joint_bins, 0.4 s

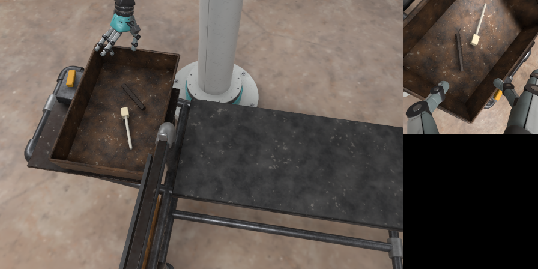R joints 40 68 120 -15 -25 -12, 403 -219 677, 38 0 -93, 78 -53 32, 69, tips 0 -42 122, 19 86 109, 0 42 123, -19 86 108. Camera 1152 304 1593, -49 -15 -86, -34 94 3

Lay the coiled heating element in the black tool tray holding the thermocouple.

131 117 143 124 121 123 169 128 128 128 128 128 128 128 128 128 128 128 128
